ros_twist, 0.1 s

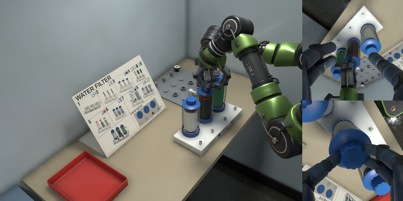R 671 -84 1026, -14 8 -99, -88 44 16, 32, tips 0 -25 145, 12 24 146, -12 24 146. L 547 48 1160, 10 -19 -98, 73 68 -5, 49, tips 0 34 146, 12 -33 146, -12 -32 147. Base. Camera 8 790 1774, 61 -52 -60, -68 -73 -6

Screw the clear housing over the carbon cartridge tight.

right_twist: {linear: {x: -0.003, y: 0.000, z: -0.001}, angular: {x: -0.02, y: -0.03, z: -1.80}}
right_gripper: {position: 0.017}
right_thumb: {thumb_x: 0.000, thumb_y: 0.000, thumb_z: 0.000}
right_index: {index_x: 0.000, index_y: 0.000, index_z: 0.000}
right_middle: {middle_x: 0.000, middle_y: 0.000, middle_z: 0.000}
left_twist: {linear: {x: 0.000, y: 0.000, z: 0.000}, angular: {x: 0.00, y: 0.00, z: 0.00}}
left_gripper: {position: 0.050}
left_thumb: {thumb_x: 0.000, thumb_y: 0.000, thumb_z: 0.000}
left_index: {index_x: 0.000, index_y: 0.000, index_z: 0.000}
left_middle: {middle_x: 0.000, middle_y: 0.000, middle_z: 0.000}
cmd_vel: {linear: {x: 0.000, y: 0.000}, angular: {z: 0.00}}
